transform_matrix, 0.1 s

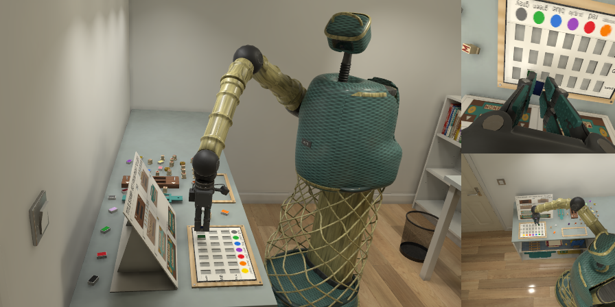R 800 186 81, -1 -1 -100, 48 87 -1, 18. Base. Camera 1333 1163 799, -50 -78 -37, -86 50 9
matrix: -0.875 0.484 -0.014 0.800 0.485 0.875 -0.006 0.186 0.009 -0.012 -1.000 0.081; gripper: 0.018
base: 0.000 0.000 0.000

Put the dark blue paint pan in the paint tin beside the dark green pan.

matrix: -0.923 0.384 -0.006 0.802 0.384 0.923 -0.001 0.199 0.005 -0.003 -1.000 0.060; gripper: 0.000
